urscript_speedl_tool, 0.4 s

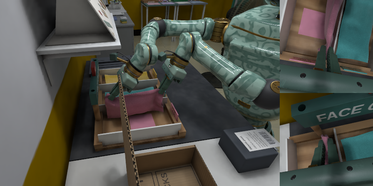R -114 395 555, -64 76 -12, -18 0 98, 8. L 83 393 589, -45 89 -9, -19 0 98, 5. Base. Camera 522, -1 57 82, 100 1 0

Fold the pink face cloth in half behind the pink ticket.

speedl(in_tool([-0.017, -0.046, 0.021, 0.00, -0.05, 0.00]), a=5) # right
rq_move(245) # right
speedl(in_tool([-0.011, -0.046, 0.025, 0.00, -0.02, 0.00]), a=5) # left
rq_move(245) # left
set_base([0.000, 0.000, 0.000])
